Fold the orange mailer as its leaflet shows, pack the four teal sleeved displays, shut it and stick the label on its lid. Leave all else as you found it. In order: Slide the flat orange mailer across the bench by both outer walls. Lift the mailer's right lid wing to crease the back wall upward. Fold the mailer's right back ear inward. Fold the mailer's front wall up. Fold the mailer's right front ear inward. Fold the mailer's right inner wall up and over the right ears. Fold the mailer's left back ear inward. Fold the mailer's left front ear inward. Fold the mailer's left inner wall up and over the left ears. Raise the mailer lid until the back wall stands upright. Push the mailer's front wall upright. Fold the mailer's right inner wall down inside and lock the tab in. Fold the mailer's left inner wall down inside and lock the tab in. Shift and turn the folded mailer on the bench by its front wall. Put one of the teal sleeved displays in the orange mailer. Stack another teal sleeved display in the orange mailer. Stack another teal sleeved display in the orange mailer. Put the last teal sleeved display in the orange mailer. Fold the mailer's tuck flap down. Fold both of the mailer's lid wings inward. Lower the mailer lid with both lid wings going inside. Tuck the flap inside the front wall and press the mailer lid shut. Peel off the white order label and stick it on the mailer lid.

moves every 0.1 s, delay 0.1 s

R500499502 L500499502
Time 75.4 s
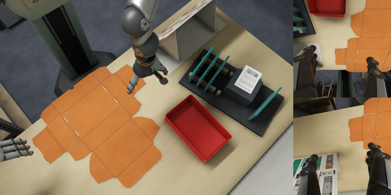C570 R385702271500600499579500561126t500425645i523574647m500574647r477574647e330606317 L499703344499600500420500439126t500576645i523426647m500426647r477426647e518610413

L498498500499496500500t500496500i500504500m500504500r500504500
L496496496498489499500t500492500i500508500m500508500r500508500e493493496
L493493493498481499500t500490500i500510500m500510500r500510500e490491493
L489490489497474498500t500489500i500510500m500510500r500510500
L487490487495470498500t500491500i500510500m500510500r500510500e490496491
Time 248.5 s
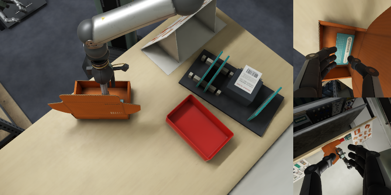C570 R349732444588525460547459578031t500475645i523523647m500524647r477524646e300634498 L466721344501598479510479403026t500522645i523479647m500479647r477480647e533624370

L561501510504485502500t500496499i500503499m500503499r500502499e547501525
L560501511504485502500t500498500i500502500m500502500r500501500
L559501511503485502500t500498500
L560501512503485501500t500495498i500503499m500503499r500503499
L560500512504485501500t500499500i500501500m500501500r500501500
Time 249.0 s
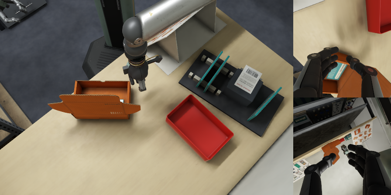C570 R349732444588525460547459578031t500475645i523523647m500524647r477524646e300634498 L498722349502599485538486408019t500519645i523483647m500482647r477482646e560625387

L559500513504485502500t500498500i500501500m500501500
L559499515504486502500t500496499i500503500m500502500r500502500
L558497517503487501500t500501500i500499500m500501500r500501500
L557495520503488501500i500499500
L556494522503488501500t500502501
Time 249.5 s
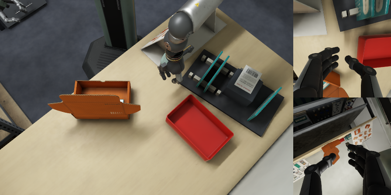C570 R349732444588525460547459578031t500475645i523523647m500524647r477524646e300634498 L530721356502600493560493420016t500517644i523484647m500484646r477483646e577627411

L555493523503489501500
L555492525503489501500
L555492525503489501500
L552493524503490501500
L542494519502492501500
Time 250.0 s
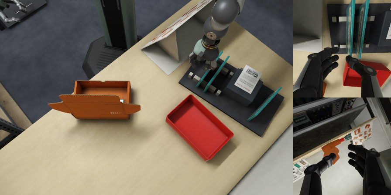C570 R349732444588525460547459578031t500475645i523523647m500524647r477524646e300634498 L561717368500600499575499434017t500518645i523483647m500484646r477483646e585628435

Re500500500 L530495514501494500500e502493517
L516497508501496500500
hold
hold
hold
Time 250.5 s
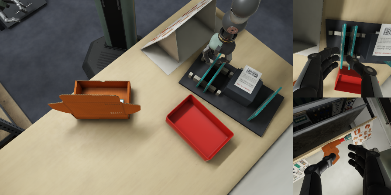C570 R349732444588525460547459578031t500475645i523523647m500524647r477524646e300634498 L569716372499600500579500439017t500518645i523483647m500484646r477483646e586626440

hold
hold
L501506501
Re500501500 L501512501e500496496
L501518502
L501521502
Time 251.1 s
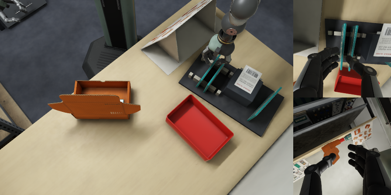C570 R349732444588525460547459578031t500475645i523523647m500524647r477524646e300634498 L569720372500600500579500439017t500518645i523483647m500484646r477483646e586625439

L500520501
L500519502
L500514502
L500509502t500498500i500502500m500501500r500501500
L501505501t500495500i500505500m500504500r500504500
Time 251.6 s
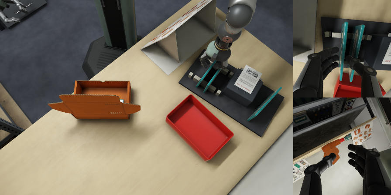C570 R349732444588525460547459578031t500475645i523523647m500524647r477524646e300634498 L569730372499600500579501439017t500518645i523483647m500484646r477483646e585626436

L501502500
L501501500t500495500i500505500m500504500r500504500
L501501500t500495500i500505500m500505500r500504500
Lt500495500i500505500r500504500
L501501501t500499500i500501500m500505500r500504500
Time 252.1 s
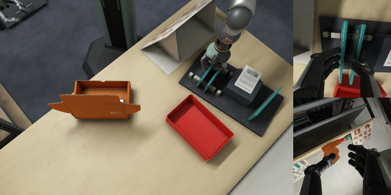C570 R349732444588525460547459578031t500475645i523523647m500524647r477524646e300634498 L569731372499600500579501439006t500513645i523489647m500488647r477488646e585626435

L501502500t500498499i500502499m500501500r500500499
Lt500494497i500504498m500502499r500502499
L502502500t500490496i500506498m500504498r500503499
L501501500r500504499
L501495500i500506498m500505498
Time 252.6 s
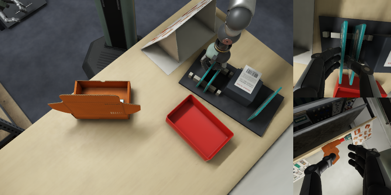C570 R349732444588525460547459578031t500475645i523523647m500524647r477524646e300634498 L570731372499600500579501439004t500511645i523489647m500489647r477489646e585626435

L501488501
L501476501t500492496r500504498
L500464501
L500455501
Re500500500 L500452501e500489506
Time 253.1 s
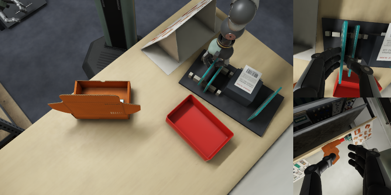C570 R349732444588525460547459578031t500475645i523523647m500524647r477524646e300634498 L570717371500600500579500439004t500511644i523489647m500489647r477489646e586624440

L500459501e500487504
L500472501e499484501
L500485500e499488499
hold
hold
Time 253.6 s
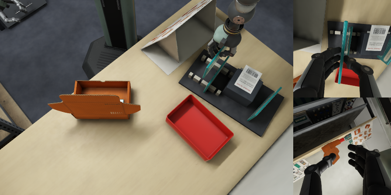C570 R349732444588525460547459578031t500475645i523523647m500524647r477524646e300634498 L570703371500600500579500439004t500511644i523490647m500489647r477489646e586618441

hold
hold
hold
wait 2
L488500496498503500500e499497496
L474501489497506501500e499495491
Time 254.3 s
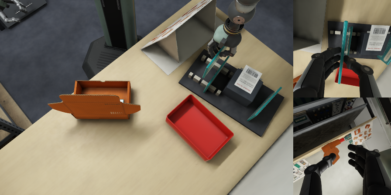C570 R349732444588525460547459578031t500475645i523523647m500524647r477524646e300634498 L568704371499600499578500438004t500511644i523490647m500489647r477489646e586618440

L463502484495509502500e498498486
L456503480494510503500e497501482
L453503478494511503500e497508478
L453504479494511503500
L453503478493511503500
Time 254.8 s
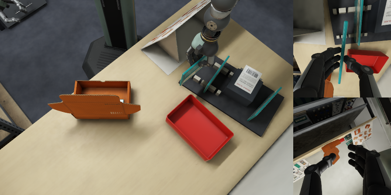C570 R349732444588525460547459578031t500475645i523523647m500524647r477524646e300634498 L544706360494599490565497424004t500511644i523490647m500489647r477489646e584620430

L453503479494511503500
L453503479494511503500
L453504480493511503500
L452504483493511502500
L450503487493511500500t500493497m500506497e485519469
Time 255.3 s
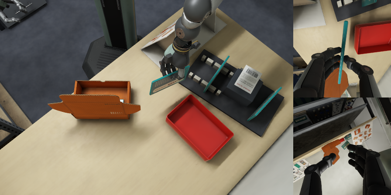C570 R349732444588525460547459578031t500475645i523523647m500524647r477524646e300634498 L515708348485597480547489412004t500511644i523490647m500489647r477489646e579631415

L449503491492511497500e479519464
L447503494491511493500e473515457
L447504497491511492500e468508454
L446503498491511492500e462503452
L447504500491511491500e455498450
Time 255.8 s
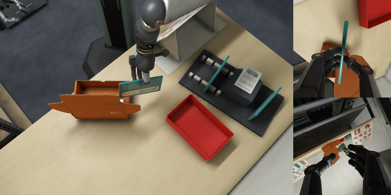C570 R349732444588525460547459578031t500475645i523523647m500524647r477524646e300634498 L488710346491594468527472408004t500511644i523490647m500489646r477489646e563638392

L447503500490511491500e449490450
L448503500491511492500e444484454
L448504500491511492500e434480458
L453508497491509492500e434480464
L458513492492508493500e436480473
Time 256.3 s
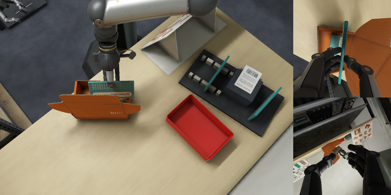C570 R349732444588525460547459578031t500475645i523523647m500524647r477524646e300634498 L460713345498588453503453412004t500511644i523490647m500489646r477489646e531629369

L472521486494505496500e454486484
L487527482496502499500e477501494
L497530484e493514499
L500529490499500501500e497516499
L501524495
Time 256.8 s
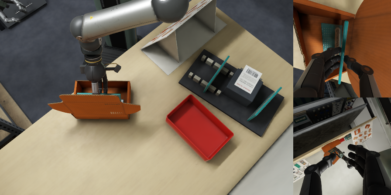C570 R349732444588525460547459578031t500475645i523523647m500524647r477524646e300633498 L451729337499585447498447415004t500511644i523490647m500489646r477489646e517630365

L501521497t500495498i500504498m500504498r500503499
L501518496502501500500t500498500i500501500m500501500r500501500
L501515494504500500500t500501500i500499500m500499500r500499500
L502511496506500500500
L502509499507500501500t500499500i500501500m500501500r500501500
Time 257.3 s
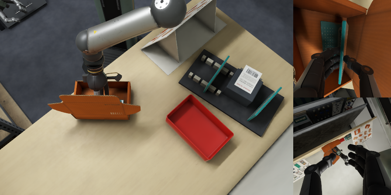C570 R349732444588525460547459578031t500475645i523523647m500524647r477524646e300634498 L451737335499587452497451413007t500512645i523488647m500488647r477488646e516635365

L502508500508500501500t500499500i500501500m500501500r500501500
L501508501508500500500t500502500i500499500m500499500r500498500
L501509501508500500500t500507500i500494499m500495499r500494499
L501510501508500500500t500503500i500498499m500499499r500499499
L501509501508500500500t500505500i500496499m500497499r500496500
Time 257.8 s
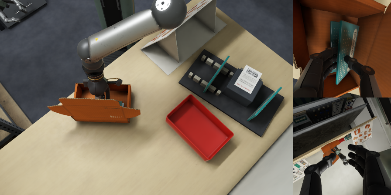C570 R349732444588525460547459578031t500475645i523523647m500524647r477524646e300634498 L451742335499594465497465406014t500516645i523484647m500484647r477483646e516637365

L501508502508500500500t500508500i500495499m500494499r500495500
L501507505507500500500t500513500i500491499m500490499r500490500
L501505507506500500500t500517500i500488499m500487499r500487500
L501502505t500517499i500488499m500488499r500488499
Lt500507500i500495500m500496500r500496500
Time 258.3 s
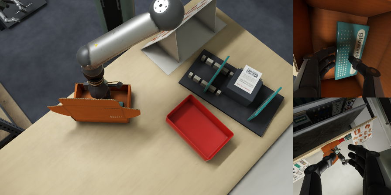C570 R349732444588525460547459578031t500475645i523523647m500524647r477524646e300634498 L451746337499597476497475403042t500531644i523472646m500471646r477471646e515638365

Lt500499500i500500501m500501501r500501500
Lt500496501r500503501
Lt500496501
hold
L502500500i500501500m500501500r500501500
hold
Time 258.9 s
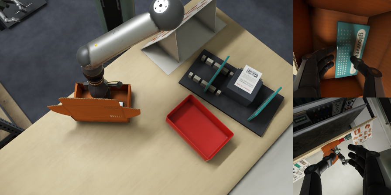C570 R349732444588525460547459578031t500475645i523523647m500524647r477524646e300634498 L451746337499597476497476403040t500530645i523472647m500472647r477472647e515638365

hold
hold
L502491501500501500500t500498500i500501500r500501500
L502481502500502500500t500495499i500503499m500502500r500503499
L502469502t500497500i500504500m500503500r500504500
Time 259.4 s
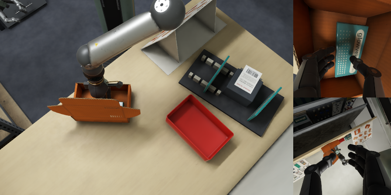C570 R349732444588525460547459578031t500475645i523523647m500524647r477524646e300634498 L452740338499597476495476403037t500527645i523473647m500473647r477473647e517636365

L503461502t500495500i500505500m500505500r500505500e508475499
L508455504500499501500t500496500i500505500m500505500r500505500
L517455507501496502500t500495500i500505500m500505500r500505500
L536471510501490505500t500496500i500505500m500505500r500505500
L554490512501485507500i500501500m500501500r500501500
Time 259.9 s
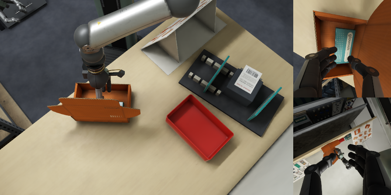C570 R349732444588525460547459578031t500475645i523523647m500524647r477524646e300634498 L460721340497597476503476403025t500522645i523480647m500479646r477479647e530625369

L562500513502484508500t500494498i500503499m500503499r500503499
L564502513502484508500t500500501i500501500m500500501r500501500
L562502513502483508500t500497500i500502500m500502500r500502500e558502545
L560501514501483508500t500501500i500500501m500500501r500500501
L560501514501484508500t500501500m500501500
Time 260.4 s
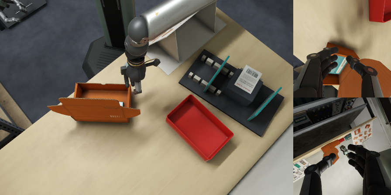C570 R349732444588525460547459578031t500475645i523523647m500524647r477524646e301634498 L493722345490597477537482409020t500519645i523482647m500481647r477482647e564626391

L562502514502484507500t500501500
L562501513502483507500
L562501514501483508500
L561500516501485507500i500500499
L560499518501488506500e515503558
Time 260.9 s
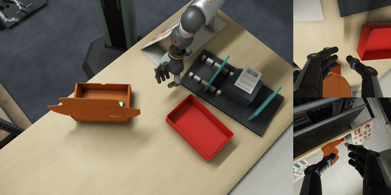C570 R349732444588525460547459578031t500475645i523523647m500524647r477524646e300634498 L527722352483596476564492424021t500520645i523481647m500481647r477481647e583628424

L558498520501491505500
L557497522500493503500
L558497523500494502500
L558496523501494502500
L557496523501494503500e499501533
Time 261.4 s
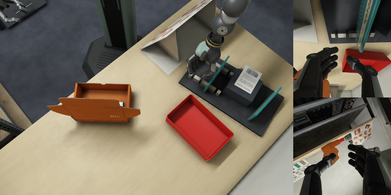C570 R349732444588525460547459578031t500475645i523523647m500524647r477524646e300634498 L559721363480595474575497434021t500520645i523481646m500481647r477481647e587628450

L554496523500495503500e498503530
L544497519500496502500
L532497514500497501500
L517499508
hold
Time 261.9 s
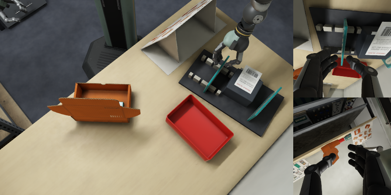C570 R349732444588525460547459578031t500475645i523523647m500524647r477524646e300634498 L580720371479594473579500439021t500520645i523481646m500481647r477481647e586628460

hold
L499499500
hold
hold
L499499501
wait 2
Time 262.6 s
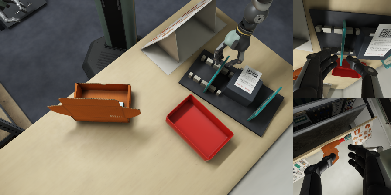C570 R349732444588525460547459578031t500475645i523523647m500524647r477524646e300634498 L580719370479594473579500439021t500520645i523481646m500481647r477481647e586628460

hold
L499505499
L497512497
L496518495
L497521495
L497520495
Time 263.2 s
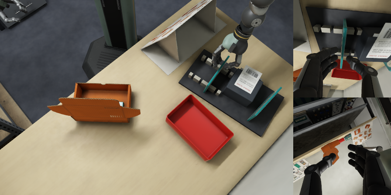C570 R349732444588525460547459578031t500475645i523523647m500524647r477524646e300634498 L578726369479594473579500439021t500520645i523481646m500481647r477481647e586629456

L496517496
L497513497e500505493
L498509499t500499500i500501500m500502499r500503499
L499504499t500496500i500504500m500506499r500506499
L499502500m500505500
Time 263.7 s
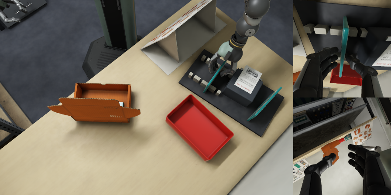C570 R349732444588525460547459578031t500475645i523523647m500524647r477524646e300634498 L577733366479594473579500439020t500520645i523482646m500482646r477482647e586630452

Lt500496500i500504500m500504500r500505500
L500501501t500496500i500504500m500504500r500504500
L500501500t500496500i500504500m500505500r500504500
L499501500t500496500i500504500r500505500
L499501500t500496500i500504500m500504500r500505500
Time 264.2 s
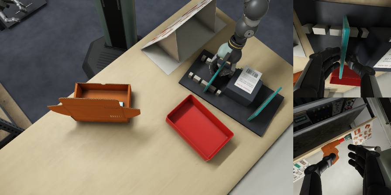C570 R349732444588525460547459578031t500475645i523523647m500524647r477524646e300634498 L576734366479594473579500439007t500514645i523488646m500489646r477489646e587630451

Lt500501500i500504500m500501500r500500501
L500501501i500504500r500499500
L500500501t500497499i500500499m500501500r500502499
L500494500t500492497i500501499m500503499r500504498
L500486500t500489496i500502499m500505498r500506498
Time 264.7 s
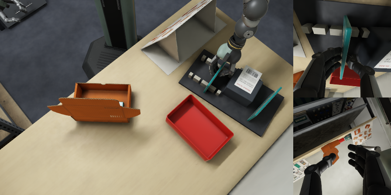C570 R349732444588525460547459578031t500475645i523523647m500524647r477524646e300634498 L576734366479594473579500439006t500514645i523490646m500490647r477491647e587630451

L500475501i500504499
L500465501m500506498
L500455501i500505498e499499513
L500452501
L500459501
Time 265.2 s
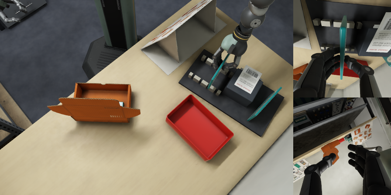C570 R349732444588525460547459578031t500475645i523523647m500524647r477524646e300634498 L576714366479594473579500439004t500512644i523490646m500491647r477491647e586629457

L500471501
L500485501
L500495500
hold
hold
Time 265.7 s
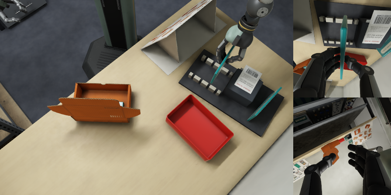C570 R349732444588525460547459578031t500475645i523523647m500524647r477524646e300634498 L576707366479594473579500439004t500512644i523490646m500491647r477491647e586628458

L488500497499502500500
L475501493497506500500
L463501488496509499500e500505493
L457501486495510499500
L454501485494511499500
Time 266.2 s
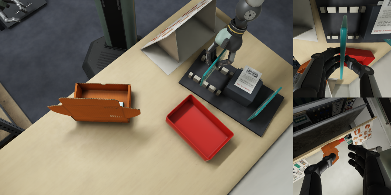C570 R349732444588525460547459578031t500475645i523523647m500524647r477524646e300634498 L562707361476593470571496430004t500512644i523490646m500491647r477491647e586629455

L453502485494512499500
L453501485494511499500
L453501485495511499500
L454502485495512499500
L454502485494512499500
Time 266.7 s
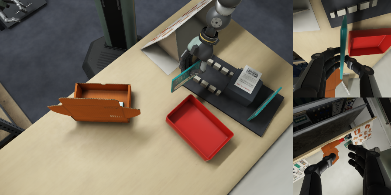C570 R349732444588525460547459578031t500475645i523523647m500524647r477524646e300634498 L535709353472590467554487417004t500512644i523490646m500491647r477491647e586628443

L454501486494511499500
L453501487494511499500
L452502489494511498500
L452503491494511497500
L452503492493510497500
